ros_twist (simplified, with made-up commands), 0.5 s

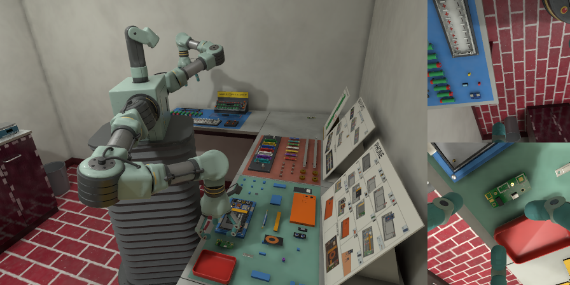R 284 -455 863, 0 0 -100, 9 -100 0, 64, tips 0 -48 147, 32 18 139, -30 17 137. L 165 587 1123, 0 0 -100, 0 -100 0, 142, tips 0 82 147, 71 -41 147, -71 -41 147. Base. Camera 281 -1075 1450, 2 91 -42, 100 -4 -6

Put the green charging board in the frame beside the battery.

right_twist: {linear: {x: 0.000, y: -0.001, z: -0.018}, angular: {x: 0.00, y: 0.00, z: 0.00}}
right_gripper: {position: 0.023}
right_thumb: {thumb_x: 0.000, thumb_y: 0.036, thumb_z: -0.029}
right_index: {index_x: -0.032, index_y: -0.018, index_z: -0.002}
right_middle: {middle_x: 0.028, middle_y: -0.017, middle_z: 0.000}
left_twist: {linear: {x: 0.000, y: 0.000, z: 0.000}, angular: {x: 0.00, y: 0.00, z: 0.00}}
left_gripper: {position: 0.142}
left_thumb: {thumb_x: 0.000, thumb_y: 0.000, thumb_z: 0.000}
left_index: {index_x: 0.000, index_y: 0.000, index_z: 0.000}
left_middle: {middle_x: 0.000, middle_y: 0.000, middle_z: 0.000}
cmd_vel: {linear: {x: 0.000, y: 0.000}, angular: {z: 0.000}}
